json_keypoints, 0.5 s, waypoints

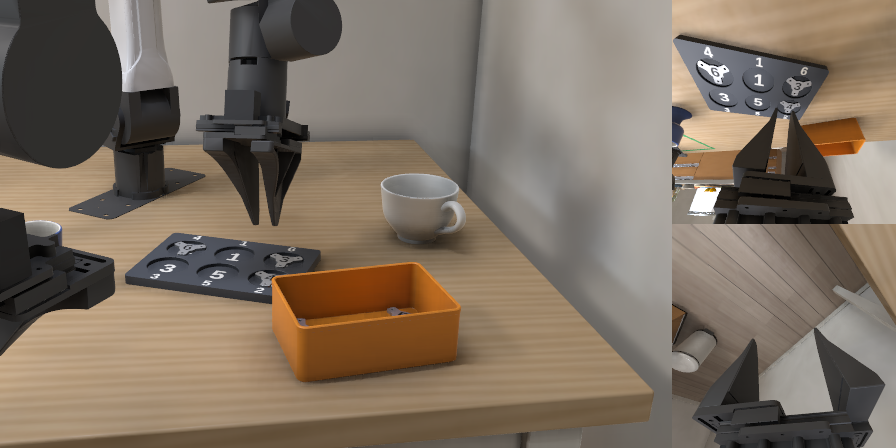R 398 -297 127, 2 1 -100, 1 100 1, 75. L 322 176 59, 14 -32 -94, 97 23 6, 18. Camera 742 -515 363, -41 84 -36, 89 45 2
{"right": {"points": [396.1, -298.0, 247.0, 397.5, -344.4, 126.6, 398.5, -249.4, 127.5]}, "left": {"points": [305.5, 214.7, 171.6, 340.3, 180.5, 60.4, 303.9, 171.7, 58.0]}}

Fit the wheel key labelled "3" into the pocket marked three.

{"left": {"points": [333.1, 210.4, 133.1, 358.7, 178.2, 18.8, 322.0, 170.5, 18.9]}}
